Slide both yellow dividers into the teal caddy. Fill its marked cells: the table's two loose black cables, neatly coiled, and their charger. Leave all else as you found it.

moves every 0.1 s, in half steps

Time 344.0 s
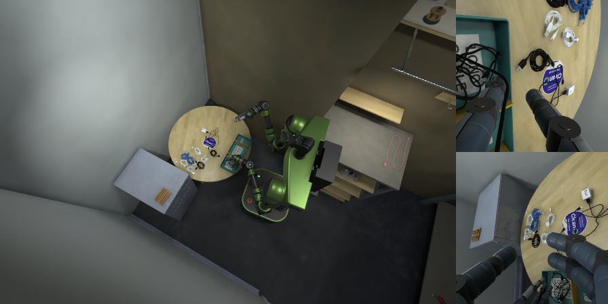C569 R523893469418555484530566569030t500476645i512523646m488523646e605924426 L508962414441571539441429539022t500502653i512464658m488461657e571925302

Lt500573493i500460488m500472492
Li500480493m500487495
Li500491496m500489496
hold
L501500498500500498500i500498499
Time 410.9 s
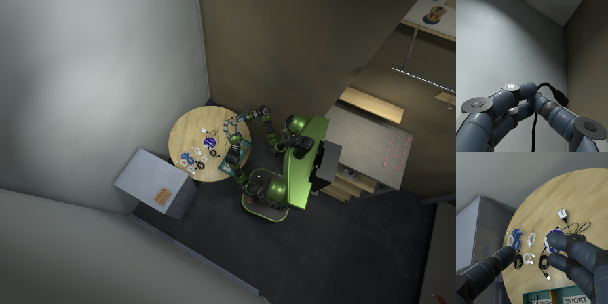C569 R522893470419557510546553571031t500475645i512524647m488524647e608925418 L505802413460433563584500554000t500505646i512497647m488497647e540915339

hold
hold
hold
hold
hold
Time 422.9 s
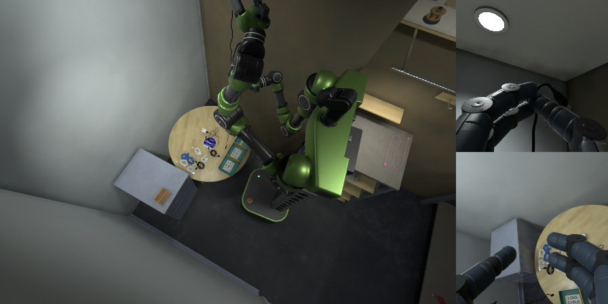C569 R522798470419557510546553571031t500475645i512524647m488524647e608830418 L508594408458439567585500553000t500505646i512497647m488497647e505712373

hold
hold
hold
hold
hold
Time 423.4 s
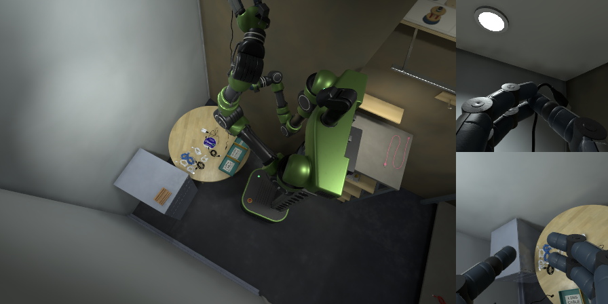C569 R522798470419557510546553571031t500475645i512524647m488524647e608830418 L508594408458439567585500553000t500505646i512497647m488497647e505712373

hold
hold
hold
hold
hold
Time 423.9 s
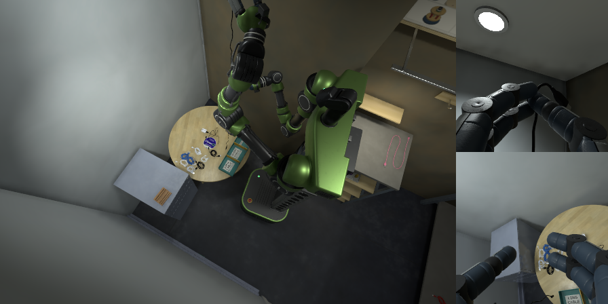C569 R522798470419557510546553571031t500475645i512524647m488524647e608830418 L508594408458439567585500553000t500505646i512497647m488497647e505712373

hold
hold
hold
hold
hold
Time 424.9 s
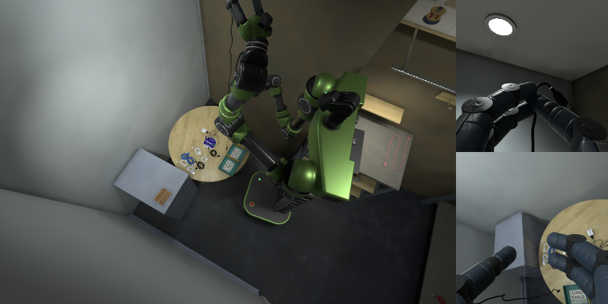C569 R520799457418557505542553573031t500475645i512524647m488524647e610830408 L509595396454439564581500558000t500505646i512497647m488497647e509712357

B452538547
B450540549
B451539548
L496502519498500500500 B456535544
B464528536
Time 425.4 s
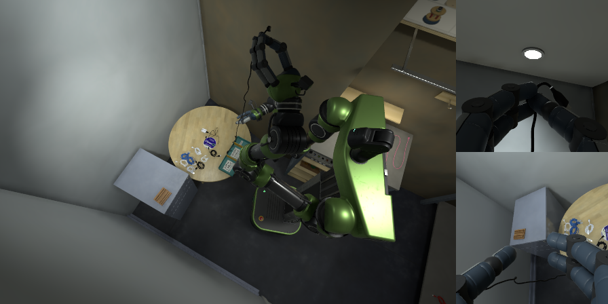C569 R522798411418557492529553580031t500475645i512524647m488524647e617830381 L522594346444438555571500571000t500505646i512497647m488497647e526712314

B474520526
B485512515
L495502514
hold
hold
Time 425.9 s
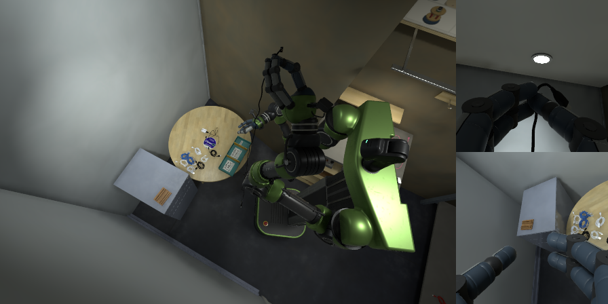C569 R524798399419557488525553581031t500475645i512524647m488524647e620830373 L527594335441438553567500574000t500505646i512497647m488497647e532713302

hold
hold
hold
hold
hold
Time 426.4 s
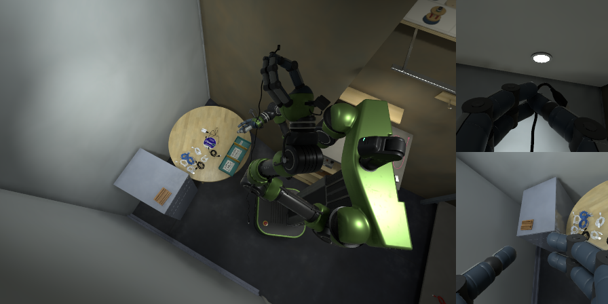C569 R523798399419557488525553581031t500475645i512524647m488524647e620830373 L527594336442438553567500574000t500505646i512497647m488497647e532712302

hold
hold
R500500500 L500500500
hold
hold
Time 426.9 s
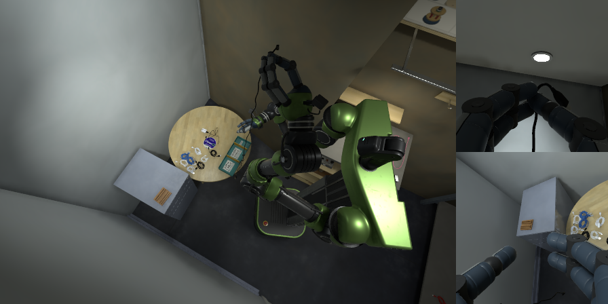C569 R523799400419557488525553581031t500475645i512524647m488524647e620830373 L525594337441439553567500574000t500505646i512497647m488497647e532712302

hold
hold
L503498495
hold
hold
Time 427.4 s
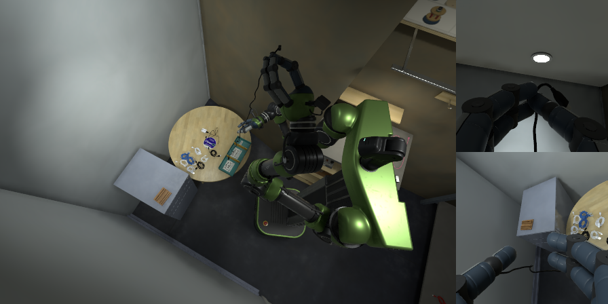C569 R523798400419557488525553581031t500475645i512524647m488524647e620830373 L526594336441438553567500574000t500505646i512497647m488497647e532712302

hold
L479532491495484512500
L455564484491468523500
L432592481487456530500
L424598481485454532500
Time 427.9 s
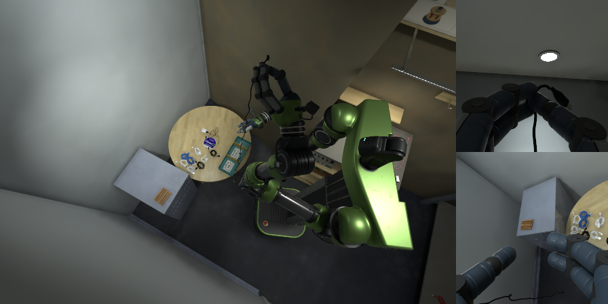C569 R523798400419557488525553581031t500475645i512524647m488524647e620830373 L520602335441435547555510583000t500505646i512497647m488497647e530721301

L424600481483452533500
L426600481483452533500
L427600480483452533500
L429598480483452533500
L427598480483452533500
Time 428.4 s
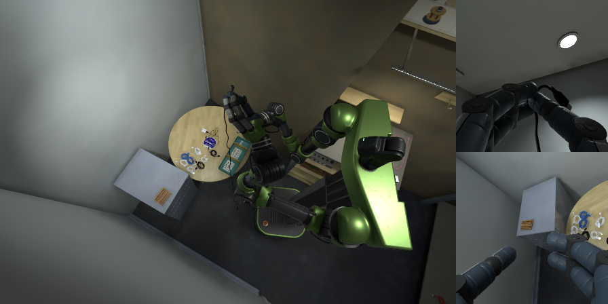C569 R523798400419557488525553581031t500475645i512524647m488524647e620830373 L503623332443426535520530594000t500505646i512497647m488497647e527745297

L426598481483452533500
L430594482484450535500
L437588484482448535500
L452582487479444532500
L465578490474440529500
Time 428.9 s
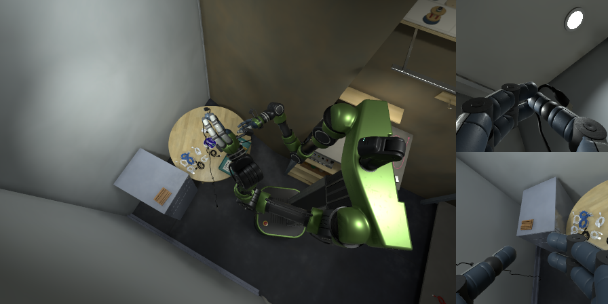C569 R523798400419557488525553581031t500475645i512524647m488524647e620830373 L488643328452416527477541588000t500505646i512497647m488497647e531767293

L480578492471438523500
L488580495470436521500
L497576497470436520500
L499572496468434520500
L501566498468434520500
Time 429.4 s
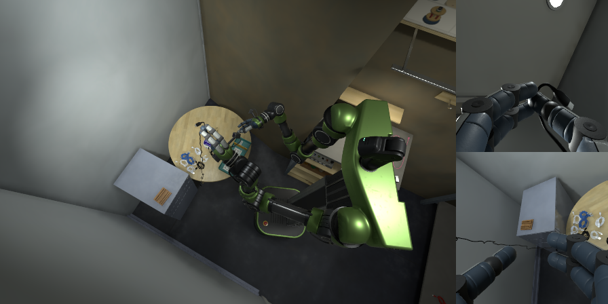C569 R523798400419557488525553581031t500475645i512524647m488524647e620830373 L485659328455414524435550556000t500505646i512497646m488497647e539782295

L501566498468434520500
L503566497468434520500
L503566497468434520500
L503570497470434520500
L503576497470436520500
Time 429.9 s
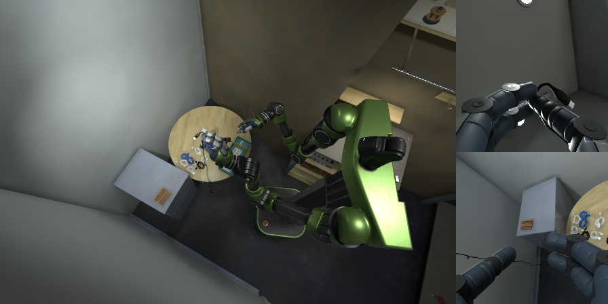C569 R523798400419557488525553581031t500475645i512524647m488524647e620830373 L485673328456413524412546506000t500505646i512497646m488497647e550794298

L503580497470436520500
L503582497467438518500
L505584495464440513500
L505586495460442505500
L505594495457446500500
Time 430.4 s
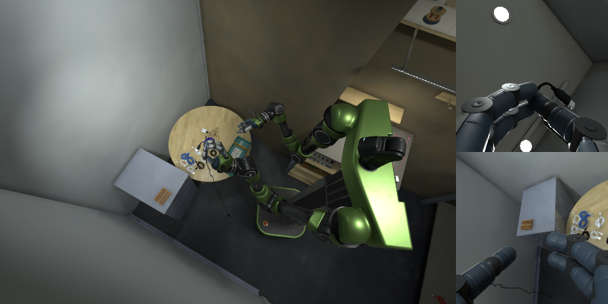C569 R523798400419557488525553581031t500475645i512524647m488524647e620830373 L485689328455414526414533461000t500505646i512497646m488497647e562807294

L505600495458448498500
L505610495458450498500
L507616494462454497500
L511620493468466485500
L514620490475482471500
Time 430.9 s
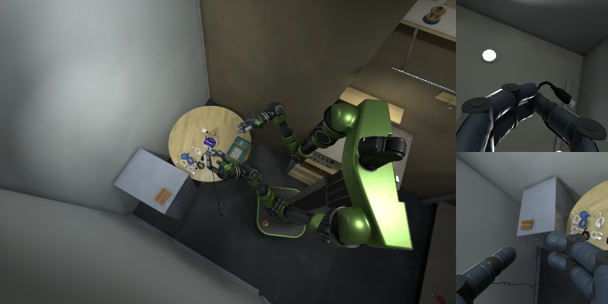C569 R523798400419557488525553581031t500475645i512524647m488524647e620830373 L485715327441426533437516424000t500505646i512497646m488497647e575817287

L518622488484494459500
L522624487488504451500
L522628487491506447500
L522630487493508444500
L520630487493508444500
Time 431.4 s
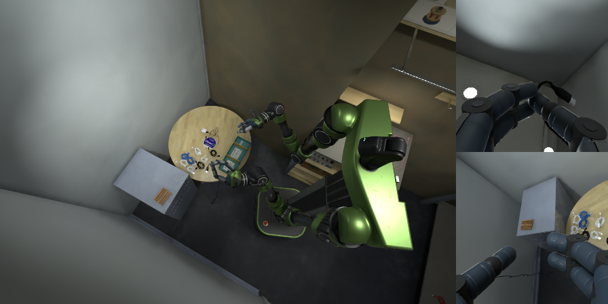C569 R523798400419557488525553581031t500475645i512524647m488524647e620830373 L489742325421453539445529422000t500505646i512497646m488497647e588825278

L520630487493508444500
R509500502 L520630487493508444500
R513500503 L520624489492508448500
R515500503 L515588492495506462500
L509546494497504480500
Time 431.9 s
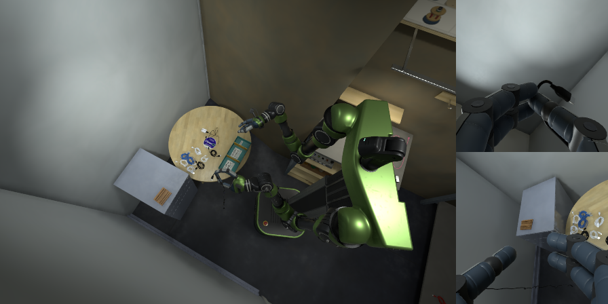C569 R524799400419557488525553581031t500475645i512524647m488524647e620830373 L492769324412487545454544423000t500505646i512497646m488497647e597828271

hold
R502498500
hold
hold
hold
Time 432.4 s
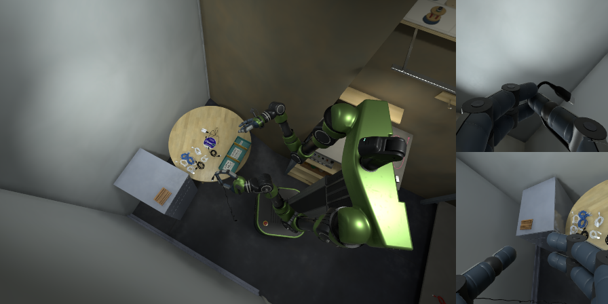C569 R524799401419557488525553581031t500475645i512524647m488524647e620830373 L492771323412490546455545423000t500505646i512497646m488497647e597828271

R503498497
R505498495 L501496498
hold
hold
hold
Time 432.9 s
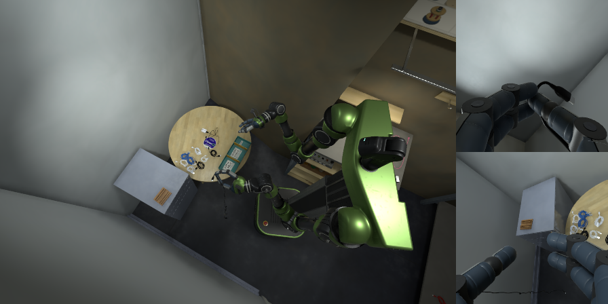C569 R525799400419557488525553581031t500475645i512524647m488524647e621830372 L492771323412490546455545423000t500505646i512497646m488497647e597828271

hold
hold
hold
hold
hold
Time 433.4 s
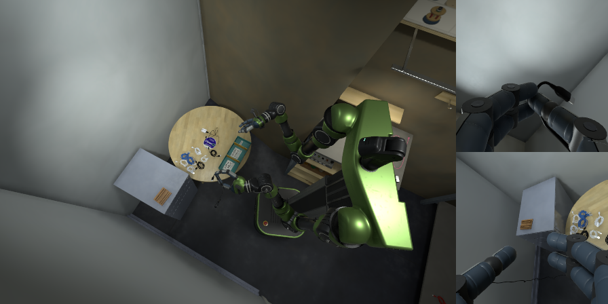C569 R525799400419557488525553581031t500475645i512524647m488524647e621830372 L492771323412490546455545423000t500505646i512497646m488497647e597828271

hold
L501504496464480515500
L502510491429460529500
L505522488395448535500
R504498499 L511530485384444530500
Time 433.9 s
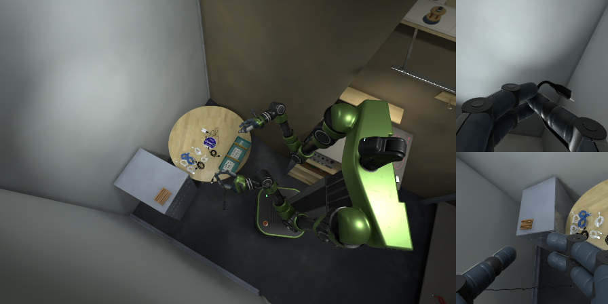C569 R525799400419557488525553581031t500475645i512524647m488524647e621830372 L491773322406492533466513407000t500505646i512497646m488497647e598828272

L514540480381446518500
L517546477381448508500
L520554473380450497500
L522562470380452489500
L528568469383452482500
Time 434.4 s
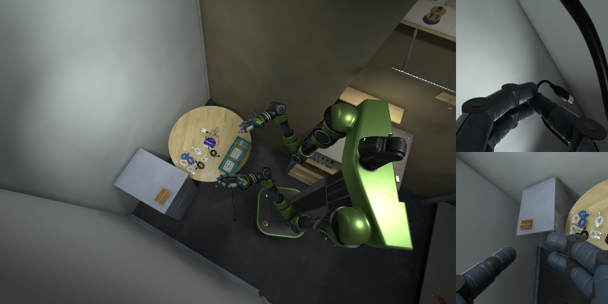C569 R525798400419557488525553581031t500475645i512524647m488524647e621830372 L494783317400502499499432427000t500505646i512497646m488497647e602829270

L530574468386452478500
L535582467389450473500
L537590465392450470500
L541598464398448469500
L543602463402444468500
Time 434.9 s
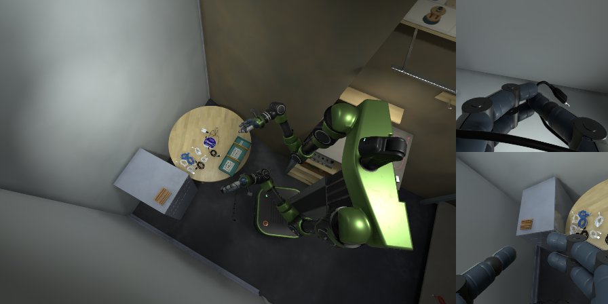C569 R525798400419557488525553581031t500475645i512524647m488524647e621830372 L501801310408504460496400499000t500505646i512497646m488497647e607830265

L547606464408440466500
L549610464411438463500
L549612466418434458500
L550614468425432452500
L550614470435428443500
